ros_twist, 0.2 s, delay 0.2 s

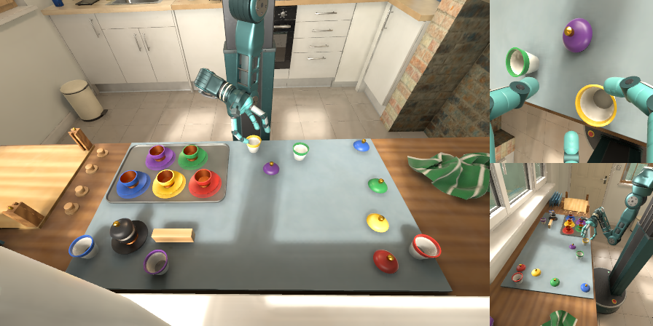R 346 18 112, 27 50 -83, -40 -73 -56, 79, tips 0 -48 153, 41 24 152, -41 24 152. Base. Camera 947 -1 628, -66 -3 -75, -1 100 -4

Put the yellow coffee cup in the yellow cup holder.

twist: {linear: {x: 0.001, y: -0.003, z: -0.071}, angular: {x: 0.00, y: 0.00, z: 0.00}}
gripper: {position: 0.080}
thumb: {thumb_x: 0.000, thumb_y: 0.000, thumb_z: 0.000}
index: {index_x: 0.000, index_y: 0.000, index_z: 0.000}
middle: {middle_x: 0.000, middle_y: 0.000, middle_z: 0.000}
cmd_vel: {linear: {x: 0.000, y: 0.000}, angular: {z: 0.00}}
